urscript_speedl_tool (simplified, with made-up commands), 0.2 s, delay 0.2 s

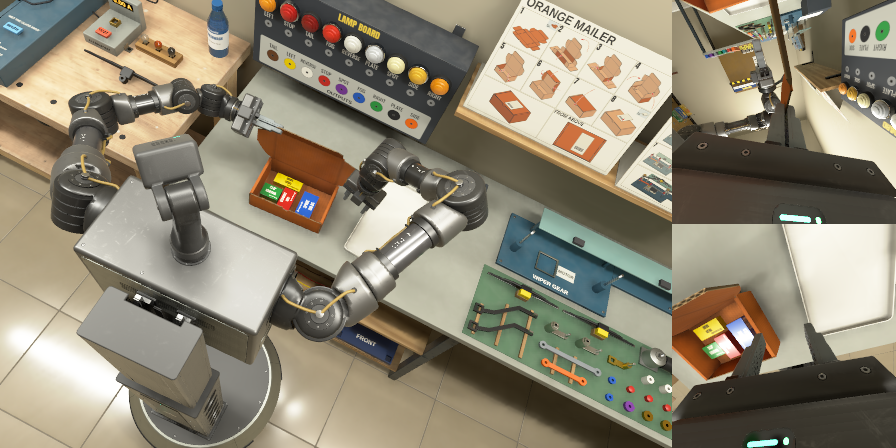R 285 1222 712, -6 99 12, 82 11 -57, 55. L 42 1122 872, 93 -1 -36, 31 -45 84, 2. Base. Camera 1369, 16 88 46, 98 -18 0

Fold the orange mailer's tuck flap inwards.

right: speedl(in_tool([0.049, 0.017, -0.014, 0.14, 0.04, -1.02]), a=5)
right: rq_move(128)
left: speedl(in_tool([0.003, -0.055, 0.000, 0.03, 0.02, 1.42]), a=5)
left: rq_move(254)
set_base([0.000, 0.000, 0.00])
